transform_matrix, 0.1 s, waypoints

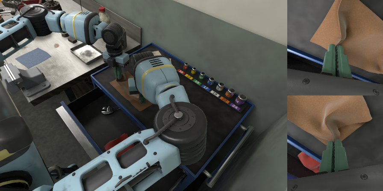R 489 -65 188, -1 -1 -100, 81 -58 0, 2. L 500 120 198, -8 -12 -99, 34 -94 8, 2. Base. Camera 188 -381 761, 44 45 -78, 73 -69 1
right matrix: 0.582 0.813 -0.011 0.489 0.813 -0.582 -0.012 -0.065 -0.016 -0.002 -1.000 0.188; gripper: 0.002
left matrix: 0.937 0.340 -0.083 0.500 0.330 -0.937 -0.118 0.120 -0.118 0.083 -0.990 0.198; gripper: 0.002
base: 0.000 0.000 0.000

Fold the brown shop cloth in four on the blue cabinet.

right matrix: 0.647 0.763 -0.011 0.477 0.763 -0.647 -0.004 -0.066 -0.010 -0.005 -1.000 0.168; gripper: 0.000
left matrix: 0.989 0.147 -0.023 0.483 0.146 -0.989 -0.027 0.125 -0.027 0.023 -0.999 0.173; gripper: 0.000
